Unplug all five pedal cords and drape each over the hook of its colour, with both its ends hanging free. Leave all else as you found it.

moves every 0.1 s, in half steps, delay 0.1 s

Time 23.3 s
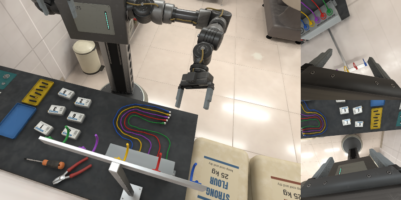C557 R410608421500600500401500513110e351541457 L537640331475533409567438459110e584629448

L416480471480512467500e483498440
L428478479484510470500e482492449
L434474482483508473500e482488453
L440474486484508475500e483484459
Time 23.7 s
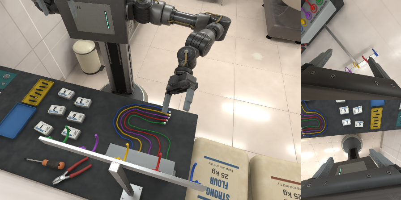C557 R409608421500600500401500513110e351540457 L521636325474526407548420464110e581629437

L448476489487506477500e483480464
L455478493488504479500e485484467
L462480494489504481500e487484473
L468482497490504483500e490486483
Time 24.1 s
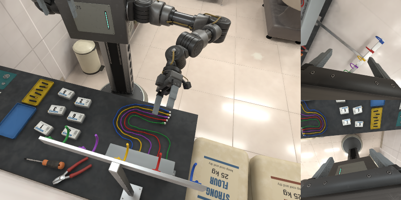C557 R410608421500600500401500513110e351540457 L510631323474521406532410471110e577626429

L477484498492502488500e491488486
L482490500496502491500e493492490
L488494499497502495500e496494491
L496496500498500496500
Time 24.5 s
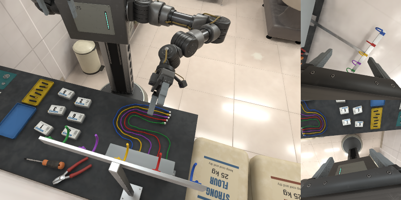C557 R410608421500600500401500513110e351541457 L505629322474518405523406476110e575623425

hold
hold
L502512499500502491460
L505528497499504478460
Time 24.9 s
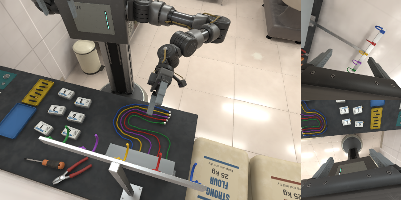C557 R410608421500600500401500513110e351540457 L504628322474518405521405477110e575623425

L511554495499508461460
L514574493499512445460
L516586492499516436460
L519588493498518435462
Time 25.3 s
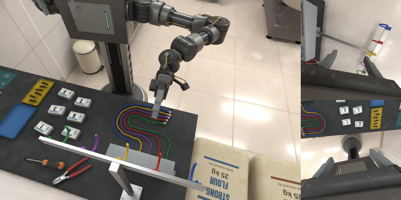C557 R410608421500600500401500513110e351540457 L506638321474523406496403477074e575625425

L519590493500520434500
L517590494500520434500
L514590493498522435500e496508491
L516586492499524436500
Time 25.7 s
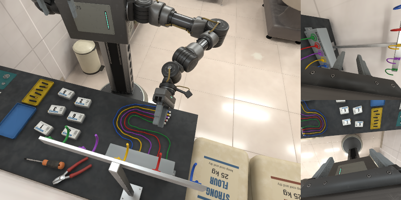C557 R410608421500600500401500513110e351540457 L510656320475534409450415482036e575629425

L519586493500528438500
L517588494500528438500
L517590494500530438500
L517586494500530440500
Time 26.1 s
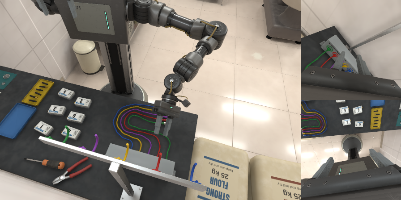C557 R410608421500600500401500513110e351541457 L513674318476544413416445496036e574631423

L517582494500530445500
L514576496500530449500
L512564497500526458500
L510548498500520467500e487502482
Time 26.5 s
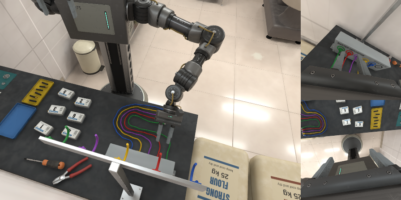C557 R410608421500600500401500513110e351541457 L517691317477553418403482515036e572634420

L505532497501514478500
L504518498500508487500
L502508499
hold
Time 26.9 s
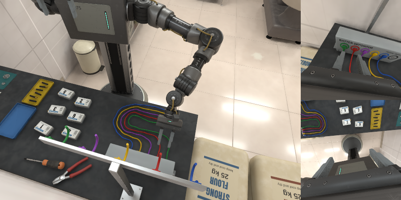C557 R410608421500600500401500513110e351541457 L518699316478557421403499526036e570635417

L500500500500500500500
hold
hold
L506504490
L512510479
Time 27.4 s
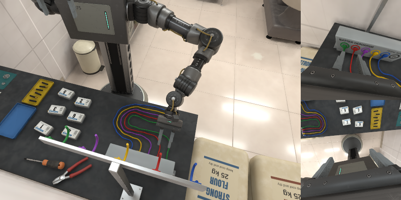C557 R410608421500600500401500513110e351541457 L518699316478557421404500527036e570635417

L520522462
L523530451502502499500
L516536450
L503532459
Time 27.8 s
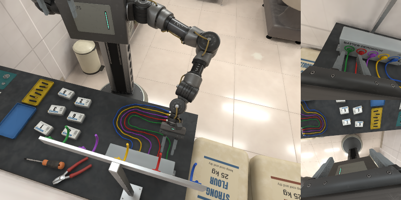C557 R410608421500600500401500513110e351541457 L522704308477558422404500527036e567637413

L494524474
L495514485
L497506493
hold
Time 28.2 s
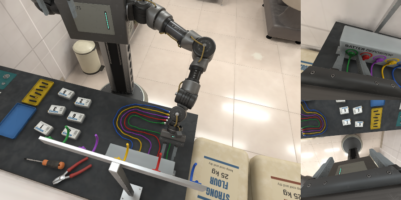C557 R409608421500600500401500513110e351541457 L522709303477558422404500528036e562640408

L500500500
L500500500500500500473
hold
hold
hold
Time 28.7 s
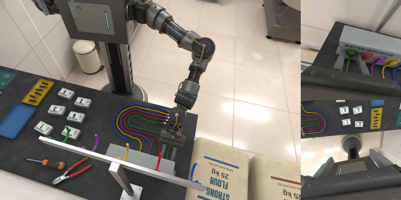C557 R410608421500600500401500513110e351541457 L521709302477558422404500528026e562640408

hold
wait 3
L503498512
L507498523
L512500543
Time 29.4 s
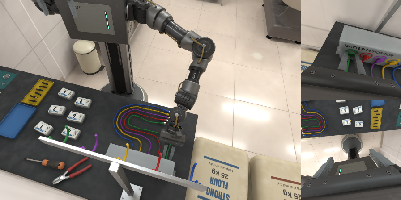C557 R410608421500600500401500513110e351541457 L522709302477558422404500527018e562640408

L517500556500500500500
L529502553
L540502534
L537506507
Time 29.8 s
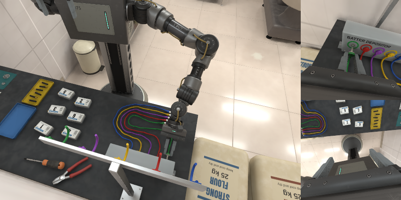C557 R409608421500600500401500513110e351541457 L525709310478557421404500527018e568640414

L524508495500500500517
L513506494
hold
L503498501
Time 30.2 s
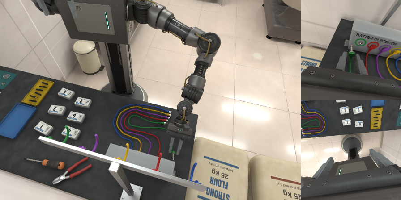C557 R410608421500600500401500513110e351541457 L531710311478557421404500527032e569640417

hold
hold
hold
hold
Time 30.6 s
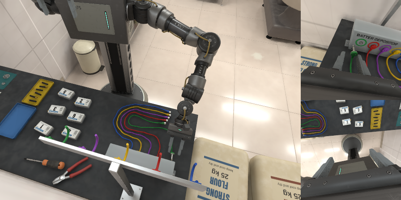C557 R410608421500600500401500513110e351541457 L531710311478557421404500527035e569640417

hold
hold
hold
hold
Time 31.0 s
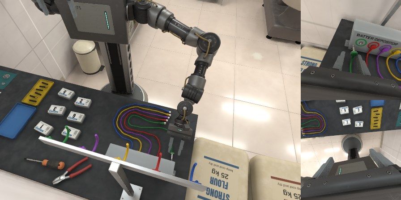C557 R410608421500600500401500513110e351541457 L531710311478557421404500527035e569640417

L494490511
L483480521
L456474523
L425476515e490486483
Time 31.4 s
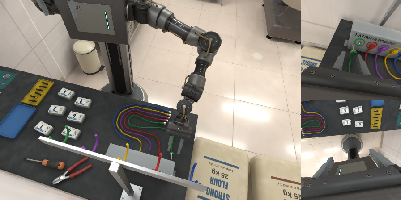C557 R410608421500600500401500513110e351541457 L530708313478557421404500527035e570639418

L416486495
L426500475
L451512461
L472518460
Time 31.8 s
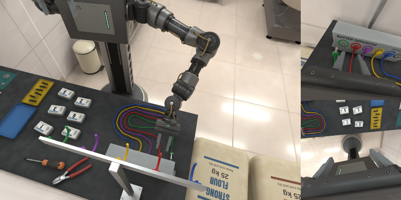C557 R409608421500600500401500513110e351540457 L515705313478557421404500527035e566638413

L487516468
L493510477
hold
hold
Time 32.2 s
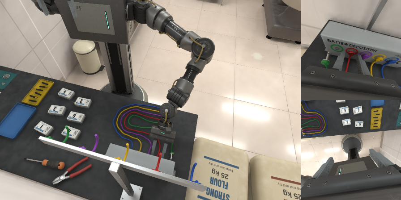C557 R410608421500600500401500513110e351540457 L511708306478557421404500527035e561640407

L498500501
L500500500500500500473
hold
hold
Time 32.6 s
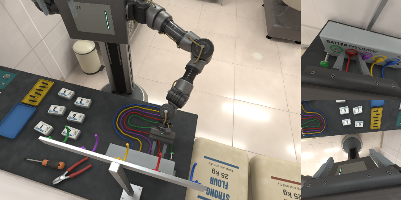C557 R410608421500600500401500513110e351540457 L511709306478557421404500527030e560640406

hold
hold
hold
hold
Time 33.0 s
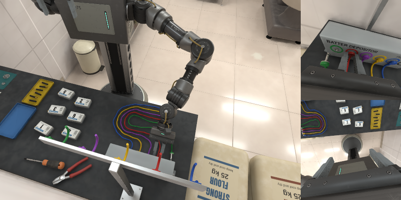C557 R410608421500600500401500513110e351540457 L511709306478557421404500527018e560640406

hold
L502498508
L506498522
L510498540
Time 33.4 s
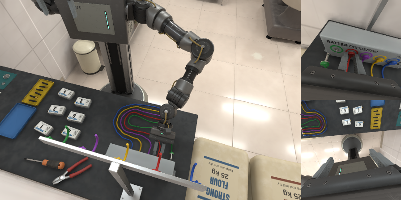C557 R410608421500600500401500513110e351540457 L511709306478557421404500527018e561640406

L515500555
L524508555
L530518541
L525522515
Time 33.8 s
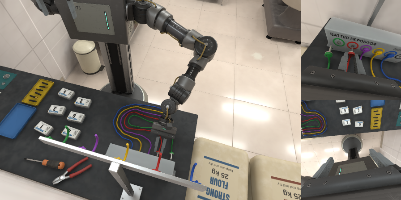C557 R409608421500600500401500513110e351540457 L513709313478557421404500527018e566640412

L518524500502500499518
L509516496
L507512501
hold
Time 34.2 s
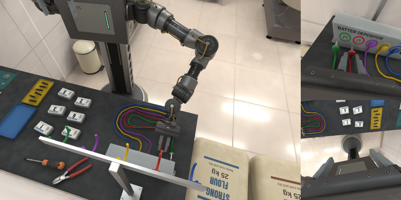C557 R409608421500600500401500513110e351540457 L518713315478557421404500527027e567641414

L501500502
hold
hold
hold
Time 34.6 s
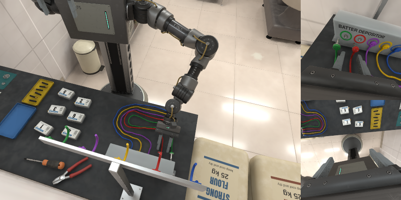C557 R410608421500600500401500513110e351540457 L518713315478557421404500527036e567642414

hold
hold
L494490511
L484480518
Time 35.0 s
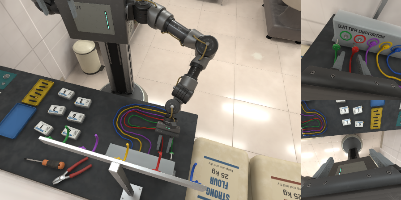C557 R410608421500600500401500513110e351540457 L518713315478558421404500527036e567642414

L460468519
L436462510e489480481
L428470492
L434486473
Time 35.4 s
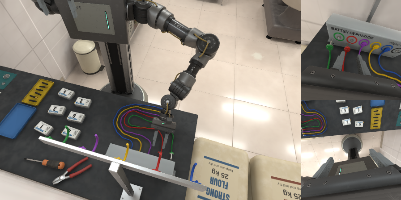C557 R410608421500600500401500513110e351541457 L511708318478557421404500527036e567639414

L454504460
L473514457
L488514466
L494510478
